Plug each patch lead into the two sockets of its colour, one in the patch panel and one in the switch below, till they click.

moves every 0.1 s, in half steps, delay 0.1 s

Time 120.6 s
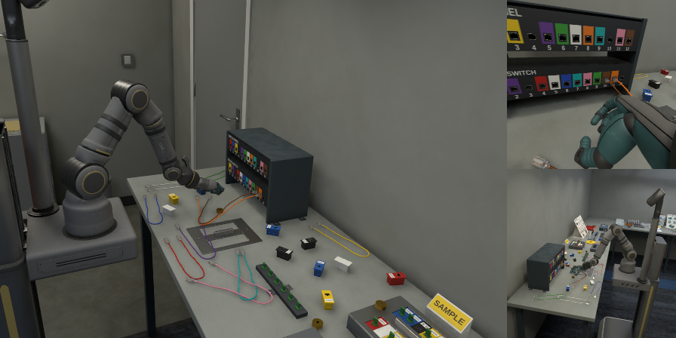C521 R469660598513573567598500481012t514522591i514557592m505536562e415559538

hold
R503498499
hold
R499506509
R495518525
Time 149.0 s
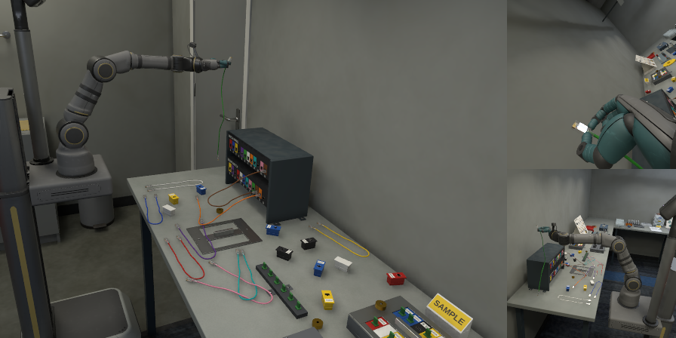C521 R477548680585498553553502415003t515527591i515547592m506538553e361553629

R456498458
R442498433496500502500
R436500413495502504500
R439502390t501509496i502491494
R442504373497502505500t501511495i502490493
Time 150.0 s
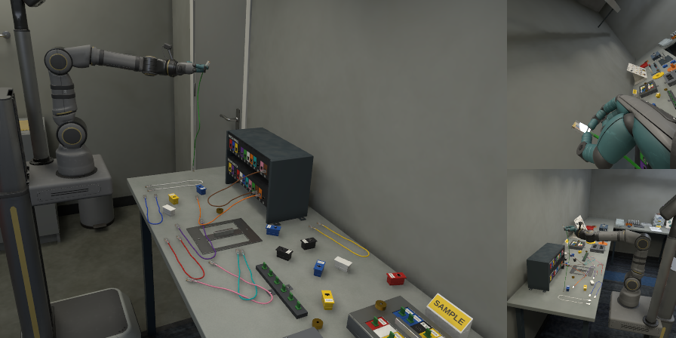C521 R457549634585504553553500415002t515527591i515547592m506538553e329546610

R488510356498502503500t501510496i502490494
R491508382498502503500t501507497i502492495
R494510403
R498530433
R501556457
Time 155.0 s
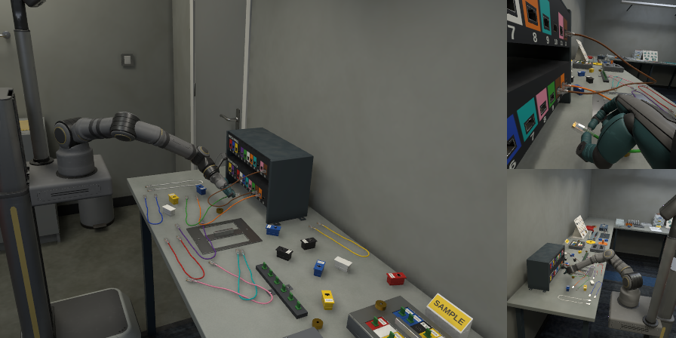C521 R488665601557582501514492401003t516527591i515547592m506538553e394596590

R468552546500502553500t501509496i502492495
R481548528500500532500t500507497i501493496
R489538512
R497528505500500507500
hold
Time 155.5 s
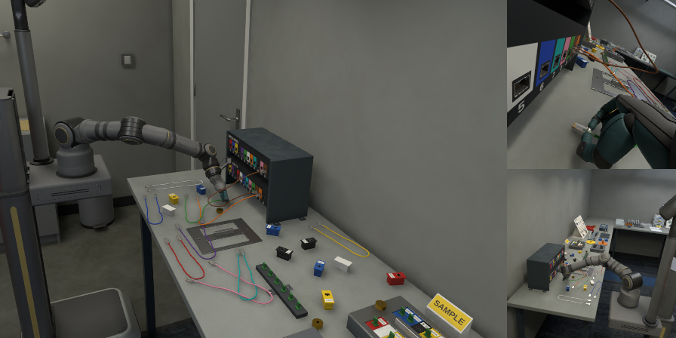C521 R483674607536593501516495401003t515527591i515547592m506538553e397602595

hold
hold
R500500500
hold
hold
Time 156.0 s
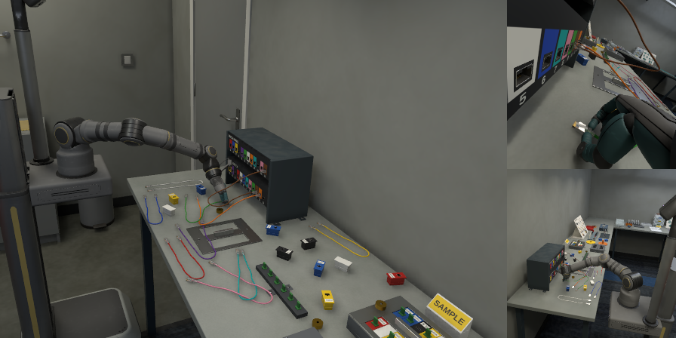C521 R483675607535594501515495401003t515527591i515547592m506538553e398603596

hold
hold
R499500502
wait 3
Rt500506498i501494497
Rt500502499i500498499
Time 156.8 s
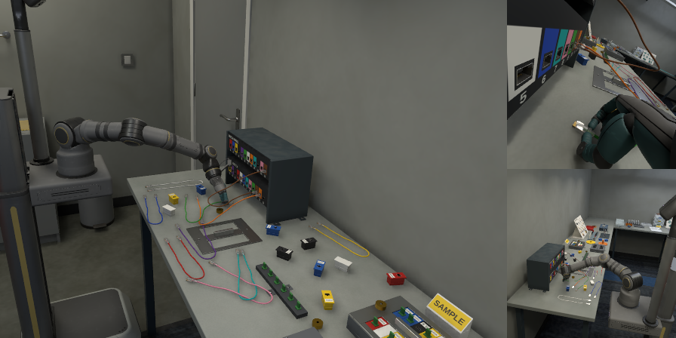C521 R483675607535594501515495401003t516527591i515547592m506538553e398603596

Rt500499500i500501500
Rt500498500
Rt500498500i500502500
Rt500497500i500503500
Rt500495500i499507500m500500501
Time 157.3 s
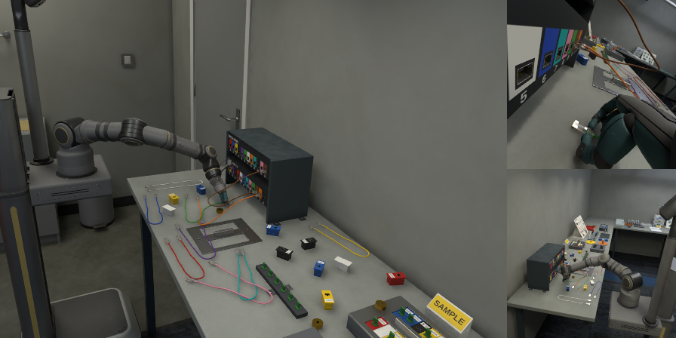C521 R483675607535594501515495401006t515525591i515549592m506538553e398603596

Rt499497500m500499505
Rt499500500m500498506
Rm500499506
Rm500500505
hold
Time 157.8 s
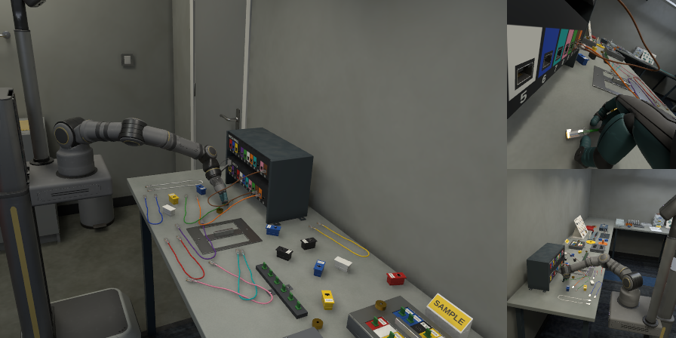C521 R483675607535594501515495401010t514523591i514555592m506536558e398603596

Rm500500503
hold
hold
R500494500t499495500i499505500
R500486500t499493500i499507500
R498472499501500498500
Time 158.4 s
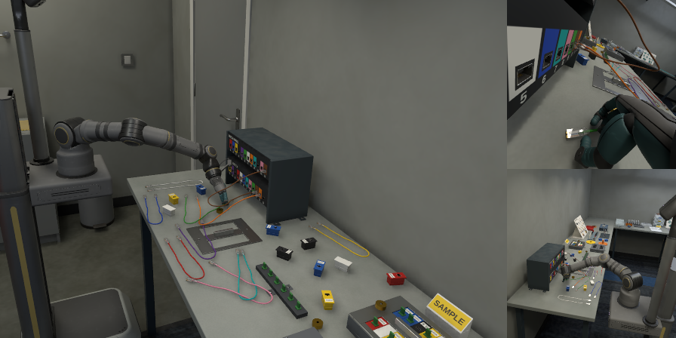C521 R483675607535594501515495401015t514520591i514559592m506536562e398602596

R493460495501500496500t500502500i500498500e490466486
R480450486505498486500t501504499i501495499e477446463
R463446472506498473500t500502500i500498500
R440448456512496457500t500502499i500497499
R424452445515496447500t501508498i502492497m500500498
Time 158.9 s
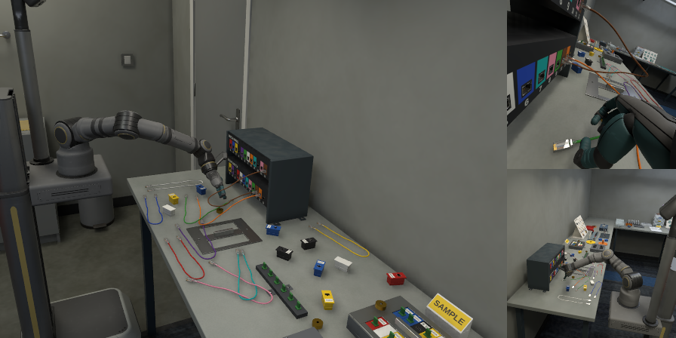C521 R478665604547588504516496401014t514520591i514558592m506536563e392592587

R426464452517496451500t500501500i500499500m499500500
R442478465513496463500t501504498i501495498m500500499
R465490481t500497501i499504502m500500501
R484496491504498491500i499503501
hold
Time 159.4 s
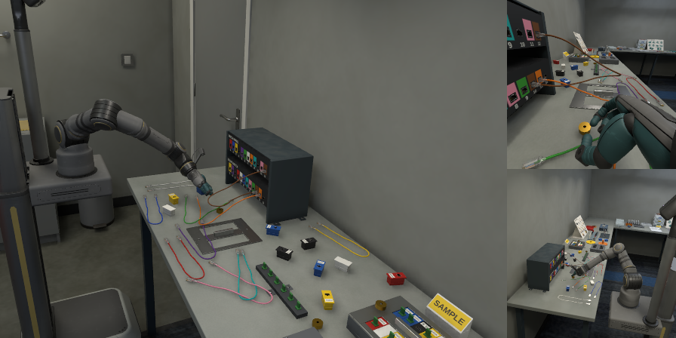C521 R468660597567574512518500402010t514523590i515555591m505536562e381583576

hold
hold
R520494506500484500500
R541488511500468500500
R570480519500444500500
R586476523500430500500
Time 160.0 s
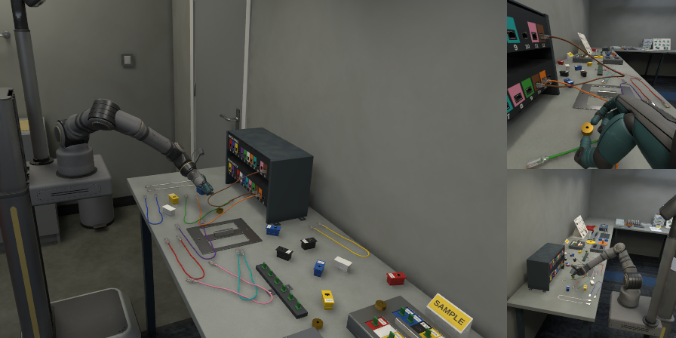C521 R472659598565573519528500404012t514522590i514557592m505536562e380583574

R591474526500424500500
R585476524498430499500e508506506
R569478520499442497500
R550484515499458497500
R530488509501474498500
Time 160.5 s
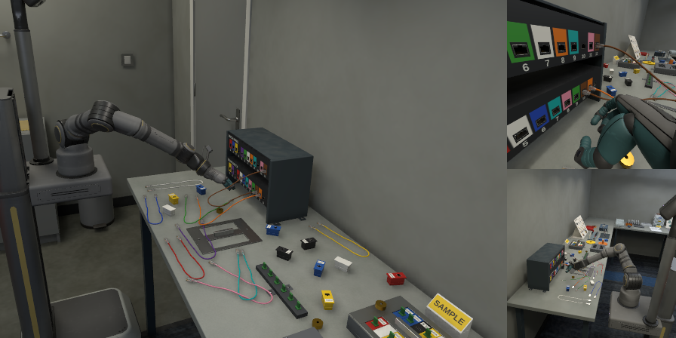C521 R488655604550574546568500427012t514522590i514557592m505536562e382584575

hold
hold
hold
R502500501
hold
R495512504
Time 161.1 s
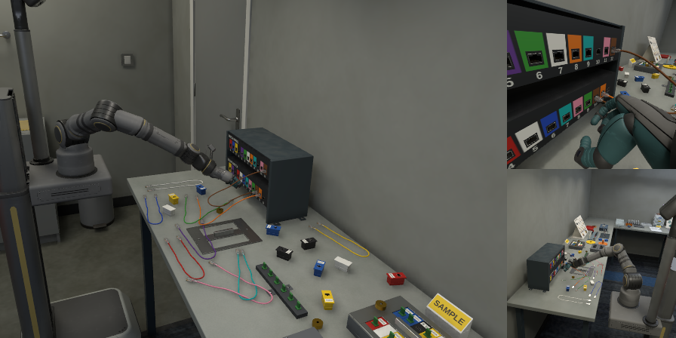C521 R490653605546573550574500432012t514522590i514557592m505536562e382584576

R487532508500498500500
R478556511
R471576517500496500500
R470580518500496500500
R476574517500496500500
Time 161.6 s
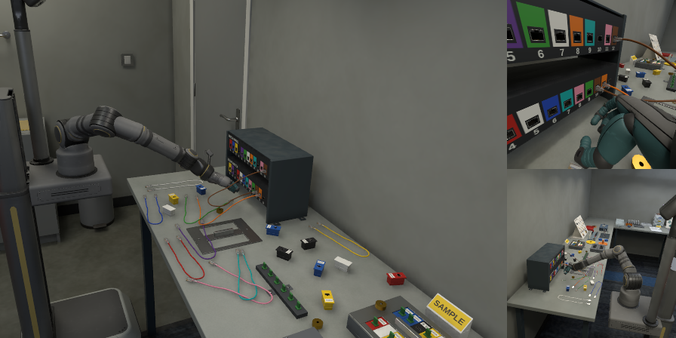C521 R487663606545573551575500433012t514522590i514557592m505536562e382592571

R486562517
R495552514500498500500
R502540511
R504530508
R504518505
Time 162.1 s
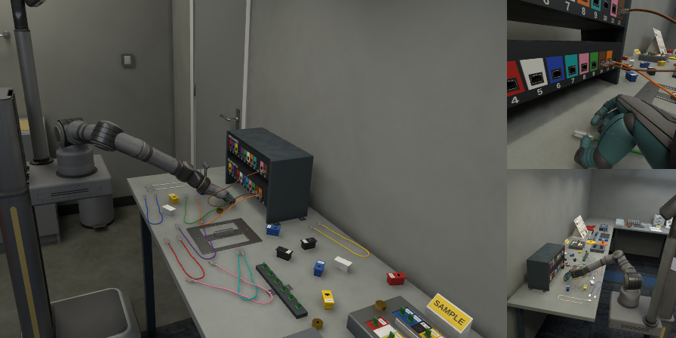C521 R485674610544573552576500435012t514522590i514557592m505536562e384601570

hold
hold
hold
Rt500505500i500495500
hold
hold
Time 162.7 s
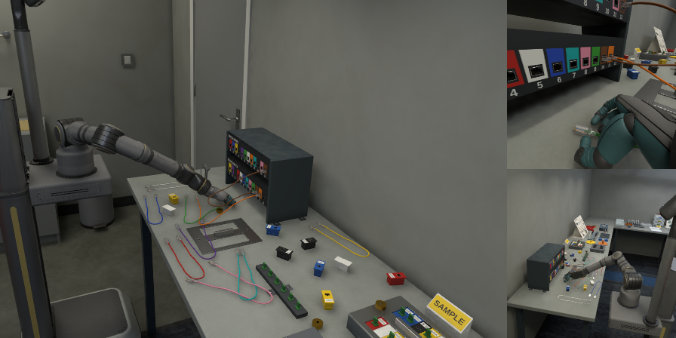C521 R485676610545573552576500435011t515523590i514556591m505536562e384602570

Ri501495500
hold
Rt500501500i501496500
Rt499502500i500495500
Rt499498500i499500500
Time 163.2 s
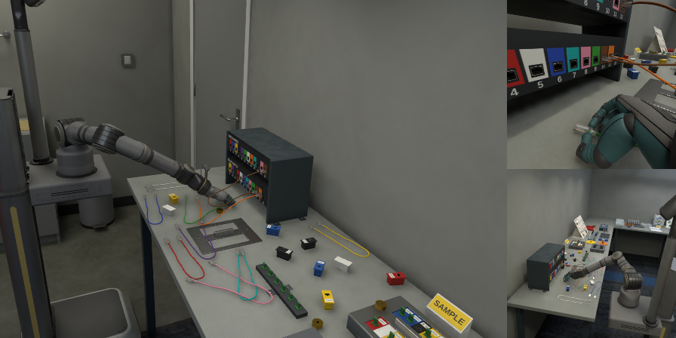C521 R485676610545573552576500435003t515527590i516549591m505536562e384602570

Rt500505498i501494497m500500499
Rt501512494i502489493m500500497
Rt501516492i503485491
R500502500m500500497
Rt501516492m500500497
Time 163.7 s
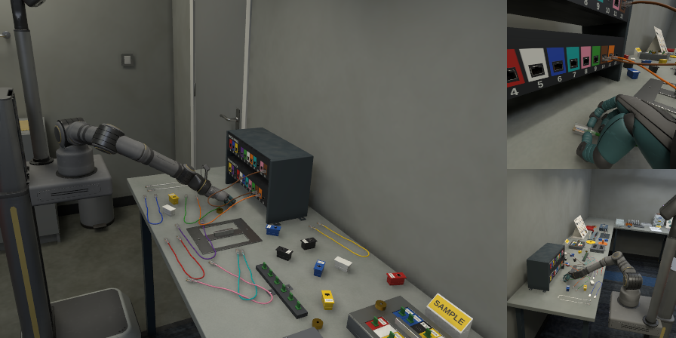C521 R485676610545573552576500435002t515528590i518547591m505536560e384602570

Ri502485490
Rt502516491m500500497
hold
hold
R500488500m500500498
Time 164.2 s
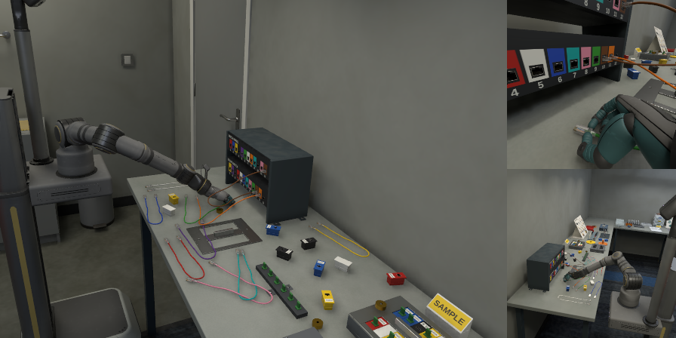C521 R485676610545573552576500435002t515528590i515547592m505536556e384602570

R499470497501502498500
R498446492503512492500
R497430483506524487500t501512494i502488493m500501498e484466491
R498424472510542478500t501508497i502492496e484470491
R496426463514556469500e489474498
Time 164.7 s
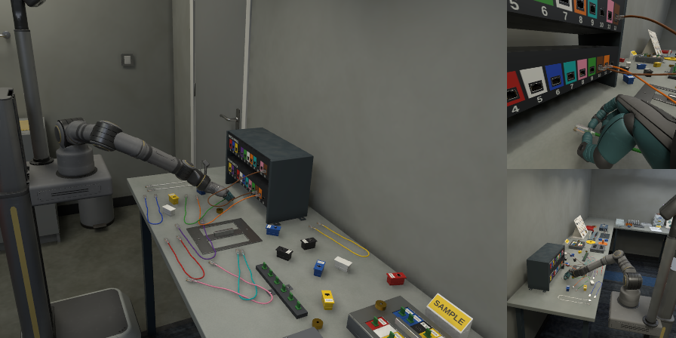C521 R485667608551570549570498429002t514528591i517547592m506537553e382597569

R495428455517568461500e499490502
R496432453518572459500t501509495i500491494e512486518
R504446455517568461500t501511494i500489493e522500525
R517466458515560467500t502512493i501488492e533506537
R536496462511544476500t502514492i502487491e539522542
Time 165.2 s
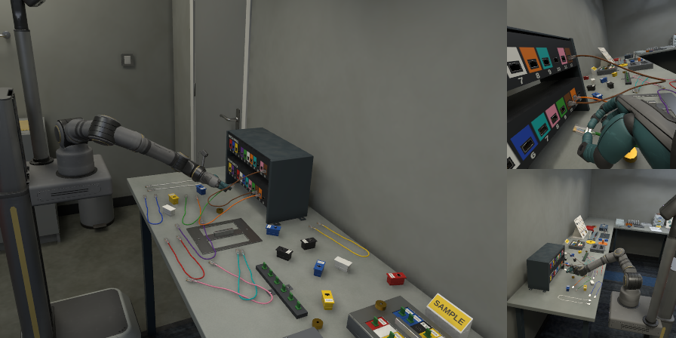C521 R486653598584548525531495405002t514528591i517547592m505538553e384595572

R549520468506528485500t502513493e539532542
R549530478503514492500t501508496i500492495
R539530486501506496500t502509496i502491495
R523518491t502511495i502490494
Rt501508496i501492495
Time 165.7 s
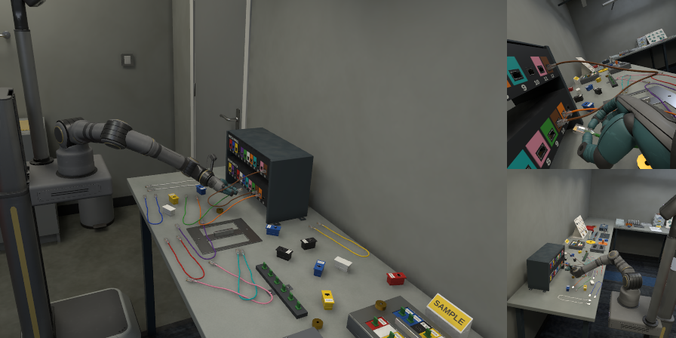C521 R494656592591539512515497401002t514528591i516547592m505538553e389600577

hold
Rt501507496
R500500500
hold
hold
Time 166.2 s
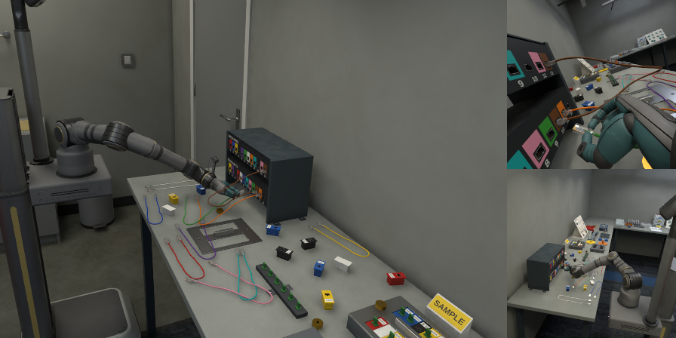C521 R495657592591539512514497401002t515527590i515547592m505538553e390602578

hold
hold
hold
R516500509499500502500
R533498515498500503500
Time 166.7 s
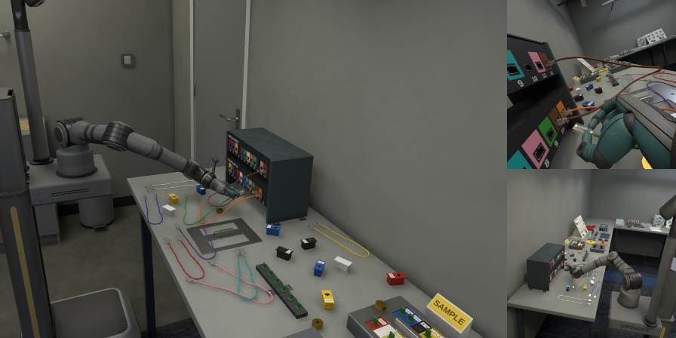C521 R495657592591539512514497401002t515527590i515547592m505538553e390602578

R543498522497500505500
R543498522497502505500
R532498517
R524498511
R513498506
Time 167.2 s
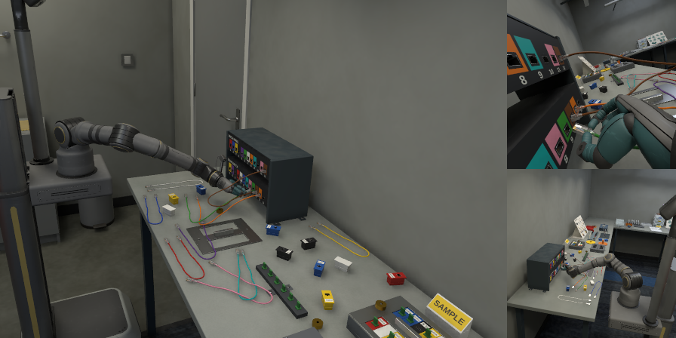C521 R502657595590542511514496401002t515527590i515547592m505538553e394605585

R508500503501498503500
R503500502499498512500
R502498501496496524500
R500496500493496539500
R500492500490498549500
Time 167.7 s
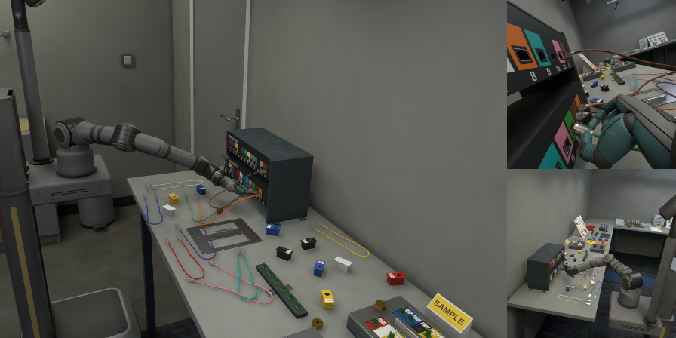C521 R504657596588547511515496401002t515527590i515547592m505538553e394605586

R502490501490498554500
R501490503491498552500
R502490501493496539500
R502490504496494524500
R503492502497488515500t500510496i502491495
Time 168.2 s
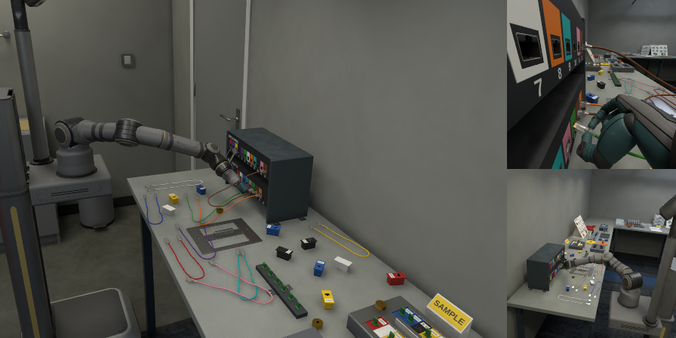C521 R503656596566574508518495402002t516527590i515547592m505538553e396601590

R503492502497482512500t500509497i502492496
R504494501496468509500t500510496i502491495
R507496497498458506500t501511495i501489494
R507498497499456502500t501513493i501487492
R507500497501462498500t502511494i501488492e482492466
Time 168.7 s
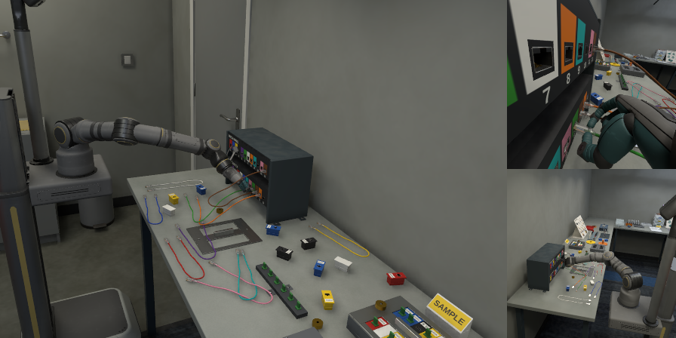C521 R503655596558579518536495407002t515528591i518547592m505538553e393600585

R507500497501472498500t501509495i500490494
R507502497501486498500t501509496i501491495
R506504499501500498500t502511495i502490494
R506506502500510500500t502513493i503489493
R508504503500510500500t502515492i503488492
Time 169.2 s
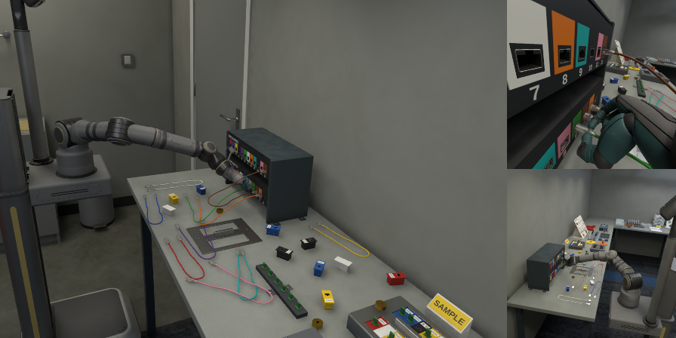C521 R504655596556578526547495412002t515527591i516546592m505537553e392599583

R509504501t502516491i503487491
Rt502518490i503485490
hold
Rt503518490
hold
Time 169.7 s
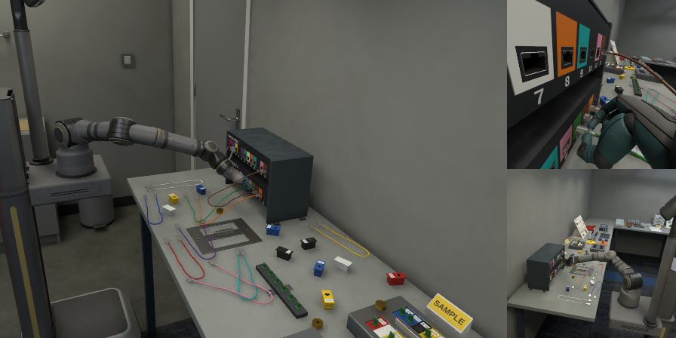C521 R504655596557578523544494410002t515527591i516546592m505537553e393599584

hold
R506506502492504497500t502514493i502488492
R506508502485506494500t502512494i502490494
R506506502480508491500t502510495i501492495
R506504502481508492500t502509496i501493496
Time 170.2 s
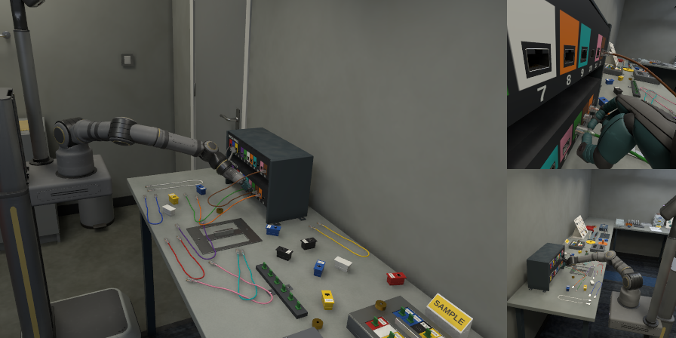C521 R504655596559578518542489410002t515527591i515546592m506537553e393599586

R506504502487506494500t502508497i501494496
R506502502t502507497i501495496
hold
Rt502506498i501495497
hold
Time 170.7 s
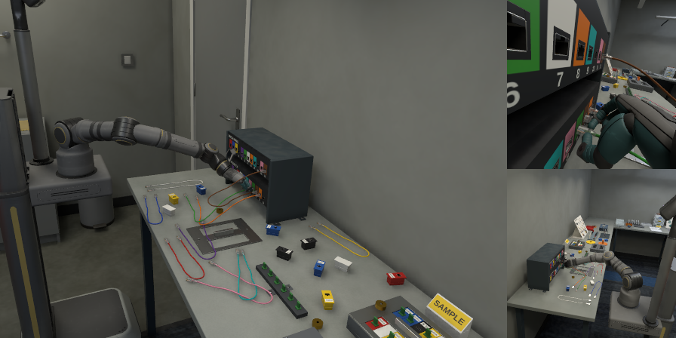C521 R505655596562577511539482410003t515527590i515547592m505537553e394600587

Ri501495498
hold
hold
Rt502505498m500500501
Rt502506498
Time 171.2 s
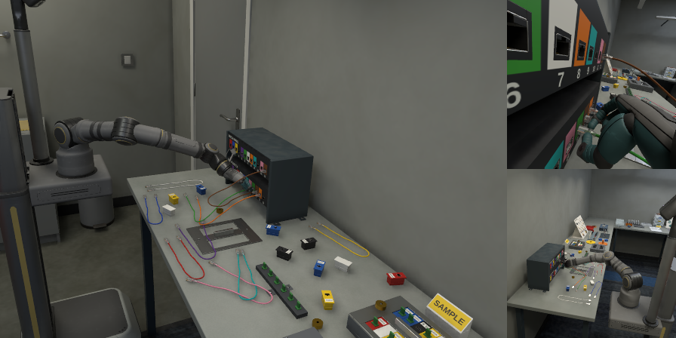C521 R505655596562577511539481410003t515527591i515547592m505537553e394600587

Rt503510496i502491495m500500502
Rt503516492i503487491m500500501
R506500502t503517491i503485489
R508500503t503518491i502484489m500500499
R509502504
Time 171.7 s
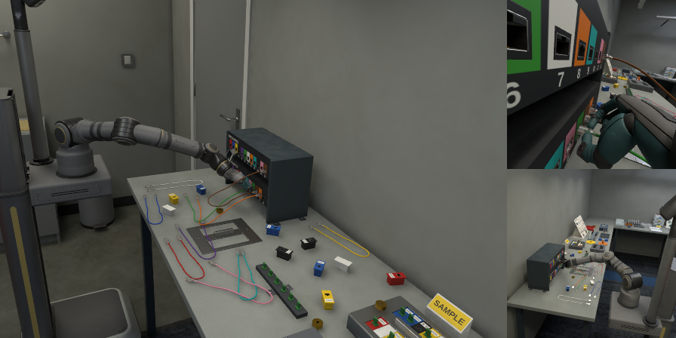C521 R505655596562577511539482410002t514527590i516547592m505537554e394600588

R512502503
R515504506499500497500
R515504506501500496500
hold
R513504506
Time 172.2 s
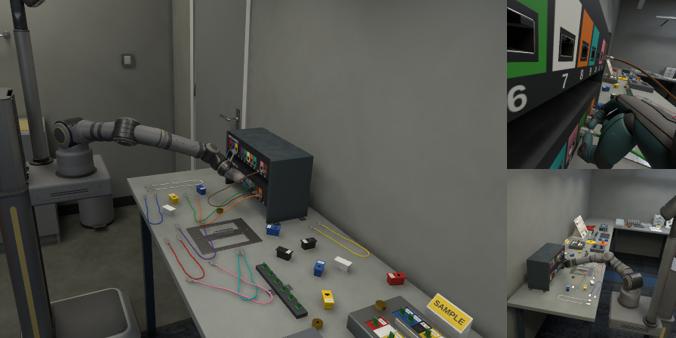C521 R506655596563577511539481410002t514527590i516547592m506537553e395601588

hold
Rt503517491m500500499
hold
hold
hold
